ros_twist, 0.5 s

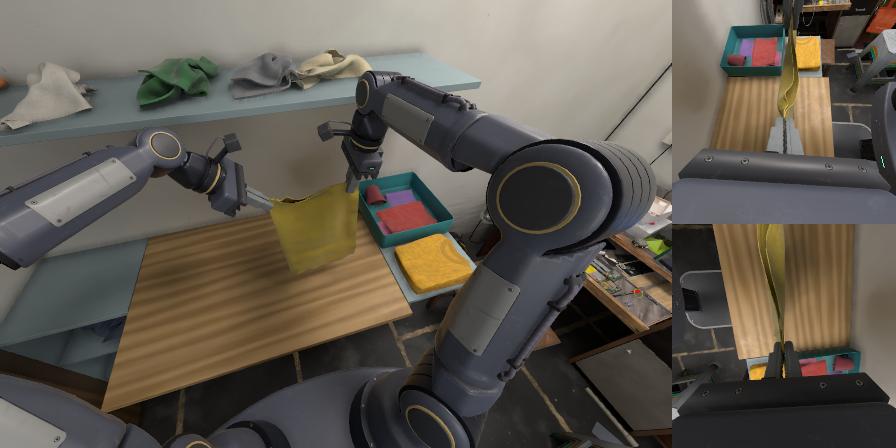R 496 -187 1194, 14 16 -98, 99 1 14, 3. L 495 15 1189, 11 -64 -76, -99 -1 -14, 2. Base. Camera 50 -22 1570, 65 -19 -73, -28 -96 0

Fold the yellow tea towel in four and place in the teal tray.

right_twist: {linear: {x: 0.000, y: 0.000, z: 0.000}, angular: {x: 0.00, y: 0.00, z: 0.00}}
right_gripper: {position: 0.006}
left_twist: {linear: {x: 0.000, y: 0.000, z: 0.000}, angular: {x: 0.00, y: 0.00, z: 0.00}}
left_gripper: {position: 0.002}
cmd_vel: {linear: {x: 0.000, y: 0.000}, angular: {z: 0.000}}
